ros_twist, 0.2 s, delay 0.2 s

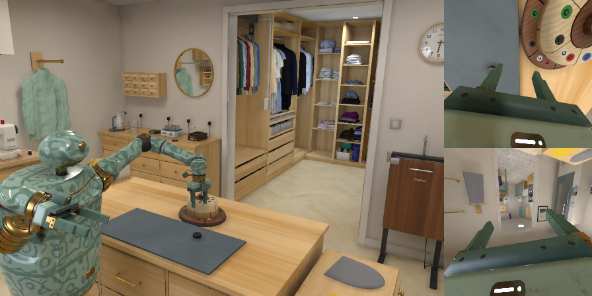R 401 -354 1296, 96 6 -29, -12 97 -21, 110. L 449 512 1002, 1 2 -100, 60 80 2, 63. Base. Camera 829 -1056 1671, -16 96 -23, 99 17 1

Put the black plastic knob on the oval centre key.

right_twist: {linear: {x: 0.000, y: 0.000, z: 0.000}, angular: {x: 0.00, y: 0.00, z: 0.00}}
right_gripper: {position: 0.110}
left_twist: {linear: {x: 0.025, y: -0.178, z: -0.073}, angular: {x: 0.02, y: 0.01, z: -0.41}}
left_gripper: {position: 0.063}
cmd_vel: {linear: {x: 0.000, y: 0.000}, angular: {z: 0.00}}
